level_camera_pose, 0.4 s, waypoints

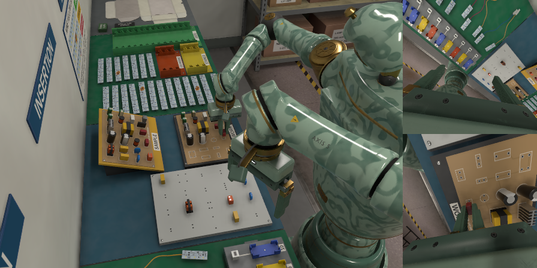R 74 898 997, 0 100 -1, -98 0 -20, 11. L 102 572 454, 0 100 0, -66 0 75, 110. Base. Camera 931, -1 68 74, 100 1 0
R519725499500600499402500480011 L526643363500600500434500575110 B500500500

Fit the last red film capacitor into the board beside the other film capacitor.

R519727499500600499402500480000
